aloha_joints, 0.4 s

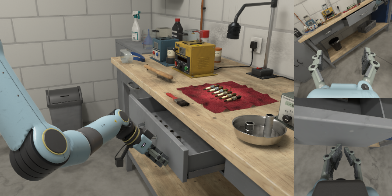R joints -13 40 97 -3 -63 57, 395 -581 20, 40 -56 -73, -67 -72 18, 6. L joints 39 30 26 104 -92 43, 567 352 124, 38 -91 -17, -86 -28 -43, 104. Torso joints 465. Camera -372 -862 557, 86 38 -35, 40 -92 -1
[0.685, 0.519, 0.451, 1.811, -1.599, 0.744, 1.00, -0.218, 0.694, 1.699, -0.047, -1.092, 1.003, 0.06, 0.465]

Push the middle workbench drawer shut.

[0.682, 0.519, 0.457, 1.813, -1.598, 0.747, 1.00, 0.004, 0.646, 1.422, -0.114, -1.002, 1.078, 0.07, 0.465]
